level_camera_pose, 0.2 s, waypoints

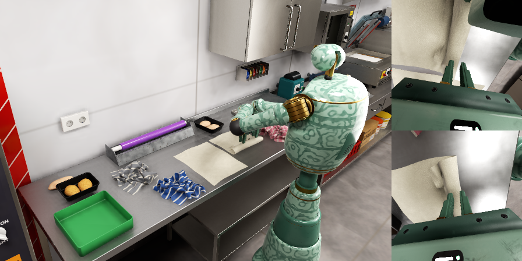R 411 1033 1838, 0 100 -1, 67 0 -74, 16. L 320 1032 1760, 1 100 0, 67 -1 -74, 16. Base. Camera 1105, 1 48 88, 100 -3 0
R603758710500600499567500426016 L580758690501600500567499426016 B500500500

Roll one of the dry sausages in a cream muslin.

R603759709 L580759690
